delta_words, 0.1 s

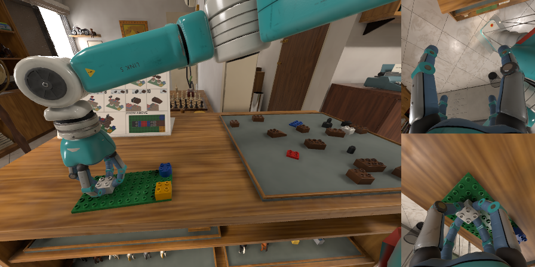R -211 244 230, 1 100 0, 99 -1 16, 25, tips 0 -19 122, 19 0 122, 0 19 122, -19 0 122. L -399 -209 -93, 1 100 0, 82 0 58, 126, tips 0 73 123, 73 0 123, 0 -73 123, -73 0 123. Base. Head -35 28. Camera 1099, 0 46 89, 100 0 0

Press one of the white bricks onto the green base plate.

R right 1 down 11 close 15t500528481i462500469m500461469r538500469 L left 1 away 1 B500500500 E500500
